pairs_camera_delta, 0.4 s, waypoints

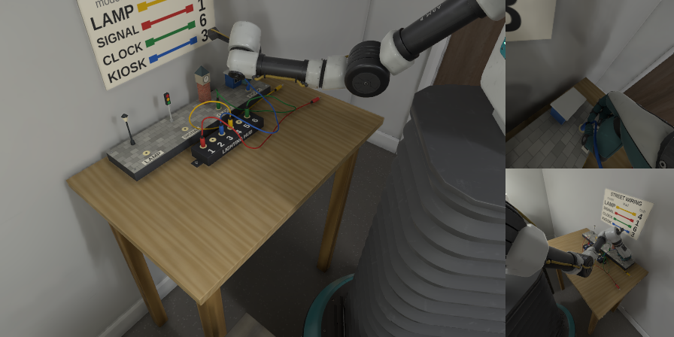R -11 -262 1122, -12 67 73, 44 -63 65, 0, tips 18 36 106, 19 53 107, 7 43 67, -10 40 60, -21 40 54. Base. Camera 633, -1 -73 -69

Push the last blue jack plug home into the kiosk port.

position x=+2 y=+11 z=+8 rotation rx=-0.5 ry=+0.1 rz=-0.3 thumb thumb_x=+4 thumb_y=+28 thumb_z=-21 index index_x=+6 index_y=-24 index_z=-21 middle middle_x=+0 middle_y=+1 middle_z=-4 ring ring_x=+0 ring_y=+1 ring_z=-3 little little_x=+0 little_y=+2 little_z=-3 | base forward=+0 left=+0 turn_left=+0.0
